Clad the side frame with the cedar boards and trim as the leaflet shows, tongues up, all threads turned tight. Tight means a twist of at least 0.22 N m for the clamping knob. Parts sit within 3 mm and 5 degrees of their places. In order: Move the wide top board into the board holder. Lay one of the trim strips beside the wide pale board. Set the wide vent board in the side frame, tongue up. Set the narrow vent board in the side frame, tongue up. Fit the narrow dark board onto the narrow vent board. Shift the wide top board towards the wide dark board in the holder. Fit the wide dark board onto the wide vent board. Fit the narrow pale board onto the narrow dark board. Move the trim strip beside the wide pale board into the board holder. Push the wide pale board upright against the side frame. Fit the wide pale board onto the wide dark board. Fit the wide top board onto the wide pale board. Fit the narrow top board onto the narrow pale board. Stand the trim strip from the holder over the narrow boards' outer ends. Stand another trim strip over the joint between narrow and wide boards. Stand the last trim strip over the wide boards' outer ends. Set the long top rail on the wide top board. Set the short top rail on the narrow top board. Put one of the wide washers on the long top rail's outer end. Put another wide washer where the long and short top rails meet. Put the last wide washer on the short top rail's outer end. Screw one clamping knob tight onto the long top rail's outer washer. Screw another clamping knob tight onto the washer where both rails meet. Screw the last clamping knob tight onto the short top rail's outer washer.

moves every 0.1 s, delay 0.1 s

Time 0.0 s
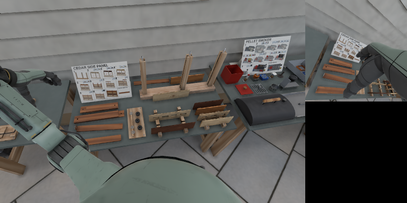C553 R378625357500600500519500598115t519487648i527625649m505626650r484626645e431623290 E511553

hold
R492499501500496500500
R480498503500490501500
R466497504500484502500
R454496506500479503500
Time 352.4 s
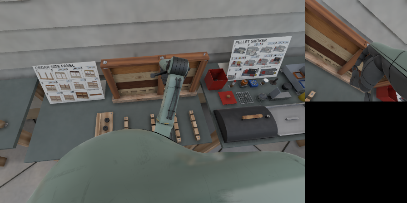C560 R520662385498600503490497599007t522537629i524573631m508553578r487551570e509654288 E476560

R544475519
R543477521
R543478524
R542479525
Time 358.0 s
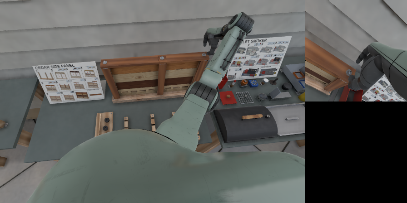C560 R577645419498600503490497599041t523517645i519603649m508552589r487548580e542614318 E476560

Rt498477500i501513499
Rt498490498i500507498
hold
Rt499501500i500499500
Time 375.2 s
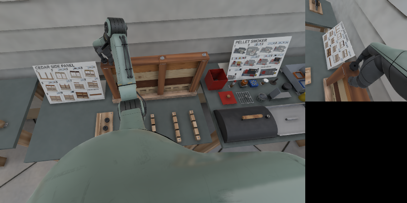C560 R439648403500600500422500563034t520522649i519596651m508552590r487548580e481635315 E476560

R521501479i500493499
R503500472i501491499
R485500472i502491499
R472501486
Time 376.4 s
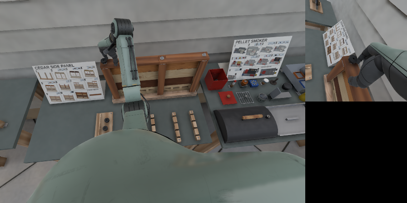C560 R443649400499600500422500563034t520522649i518597650m508552590r487548580e481636313 E476560

R484500473i501492500
R472502487
R469503505
R481502521i499506500
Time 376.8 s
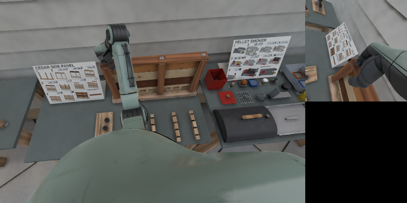C560 R436649394500600500422500563027t520521649i520583649m508552590r487548580e479640311 E476560

R498500530i499509501
R517500525i498509500
R530501514i498503500
R530500495
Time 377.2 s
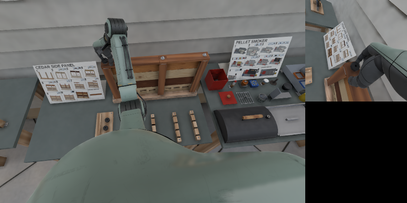C560 R439649402500600499422500563034t520522649i519598650m508552590r487548580e481635315 E476560

R521500479i500494500
R502500472i501492500
R484500473i501491500
R472501487i500497500
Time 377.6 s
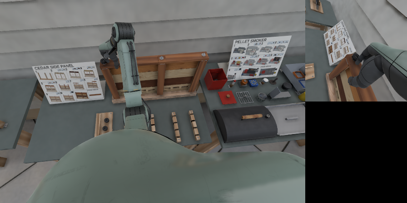C560 R443649395499600500423499564030t520521649i519588650m508552590r487548580e482640311 E476560

R469502504i500502500
R480503520
R495501529i499510501
R504500522i498510501
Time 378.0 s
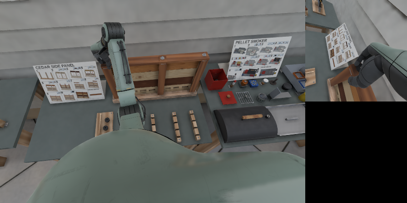C560 R434649399500600499422500562030t520522649i521589650m508552590r487548580e478636314 E476560

Ri497505500
R505500502501501500500
hold
R500500499i500498500
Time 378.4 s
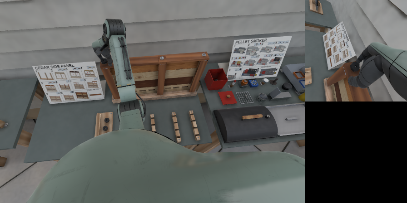C560 R435649402500600500422500563033t520522649i518595650m508552590r487548580e478635314 E476560

R511500503i500497500
R524500505i501496500
R527500494i501494500
R520500479i501492500
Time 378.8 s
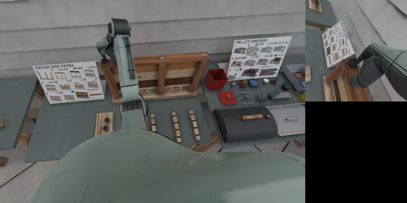C560 R442649401500600500423500563034t520521649i518597650m508552590r487548580e482636313 E476560

R502500472i502490499
R484500473i502491499
R472501487
R471502505i500502501
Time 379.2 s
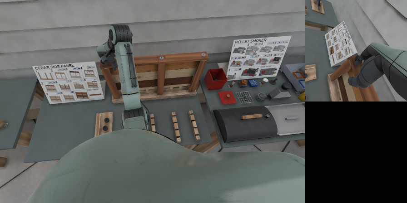C560 R440649393499600501423499564029t520521649i520586649m508552590r487548580e481641309 E476560

R483501521i499506501
R498500529i499507501
R517500525i497508501
R531500514i497503500
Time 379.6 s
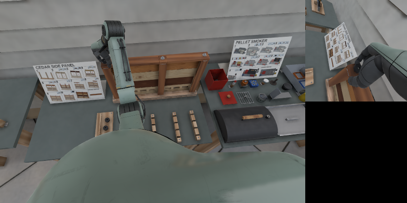C560 R435649401500600500422500562032t520522649i521593650m508552590r487548580e478636313 E476560

R537500495i498497500
R533500478i500493499
R506499465i501494499
R478500465i501497500
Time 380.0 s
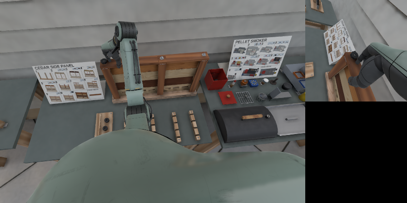C560 R447649397499600500423499563032t520521649i519592650m508552590r487548580e483639311 E476560

R460501485
R458501510
R476500530
R497500539500499500500
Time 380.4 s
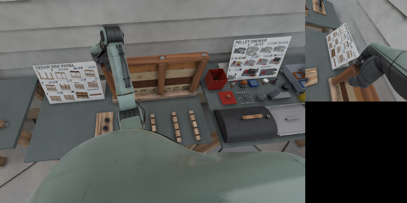C560 R432650394500600500422500563031t520521649i520591650m508552590r487548580e478641308 E476560

R504500528500491501500
R502500511500482501500
R500500502501478500500
R499500500501478500500
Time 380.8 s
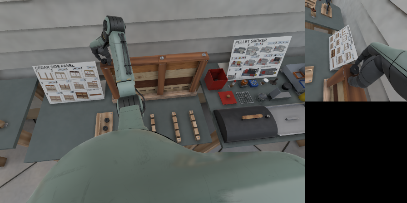C560 R432650403500600499412501548031t520521649i520591650m508552590r487548580e477632318 E476560

R500500500500478501500
R501499501500478501500
R501499500500478500500
R500500499500480500500
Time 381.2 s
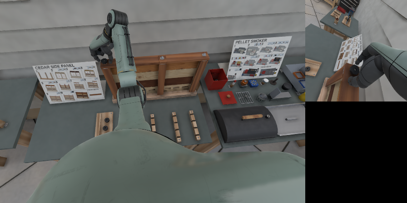C560 R432650403500600500401500511031t520521649i520591650m508552590r487548580e478622326 E476560

R500500500500488500500
R500499500500496500500
hold
hold
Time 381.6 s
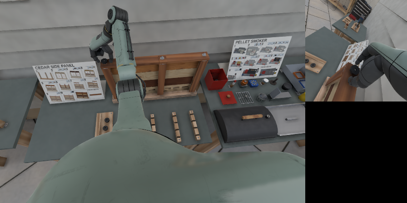C560 R432650403500600500400500500031t520521649i520591650m508552590r487548580e478619328 E476560

R500500500500501500500t500501500i500498500
R500500500500502500500t500504500i500494500
R500500500500502500500
R500500500500502500500t500504500i500494500
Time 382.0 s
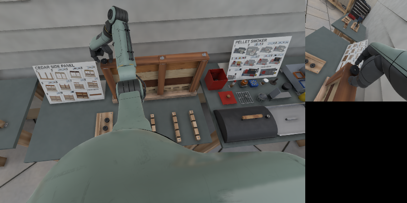C560 R432649403500600500400500502027t520524649i520587650m508552590r487548580e478619328 E476560

R500500500500503500500t500504500i501494500
R500500500500503500500t500504500i501494500
R500500500500502500500t499504500i500494500
R500501500500502500500t500504500i500499500
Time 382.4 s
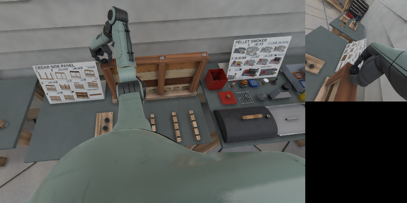C560 R432649403500600500400500506019t520529649i520582651m508552590r487548580e478621327 E476560

R500501500500502500500t500505500
R501500500500502500500t500505500i500500499
R501499500500502500500t500503499i500493498
R500500500500505500500t501512497i502483496m500500497r500500497
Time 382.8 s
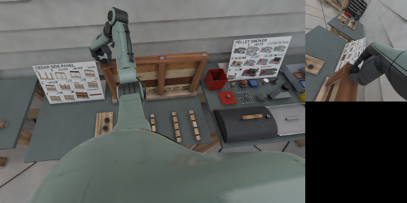C560 R432650403500600500400500509016t519532649i520582650m508553590r487548580e478622326 E476560

R499500500500518500500t502520494i504474493m500499496r500500496
R500500500500531500500t502524492i504473491
R501499499500538500500t503525492m500500496r500500496
R501500499500541500500m500500496
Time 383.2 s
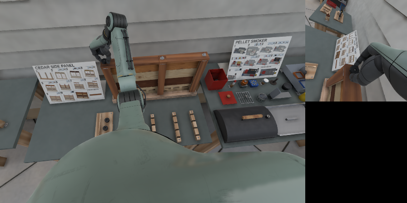C560 R432650403500600500409500541014t519533648i520579650m508552586r487548576e478628321 E476560

R501500499500542500500m500500496r500500497
R501500499500542499500m500500496r500501497
R501500499500542499500
R501500499500542499500t502524493m500500496r500501497
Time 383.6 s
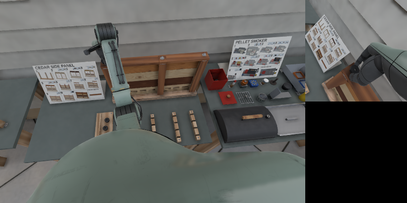C560 R432650403499600500458500591014t520533648i520579650m508552580r487549571e473639309 E476560

R501500499500541499500
R500500499500542499500m500501497r500501497
R500500499500542499500
R501500499499542499500
